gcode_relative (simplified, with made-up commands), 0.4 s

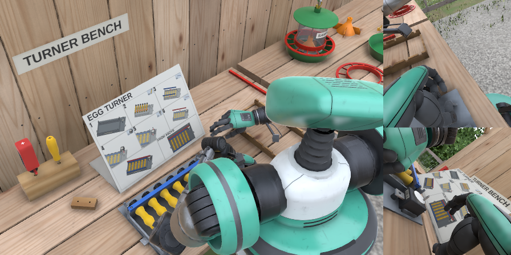R 533 -62 65, 34 58 -74, -3 80 60, 69, tips 15 5 124, 24 89 126, 6 88 125, -10 41 66, -21 39 60. L 319 -69 21, -37 -4 -93, -26 96 6, 10, tips 17 -29 106, 17 -65 108, 6 -43 74, -10 -40 66, -21 -39 59. Base. Camera -401 447 1123, 66 -28 -70, -38 -93 1

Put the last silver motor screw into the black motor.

T1 G91 G1 X0.0 Y0.0 Z0.0 A0.0 B0.0 C0.0 S68.7
T2 G91 G1 X-2.2 Y3.7 Z0.0 A-3.6 B5.1 C-14.8 S10.2
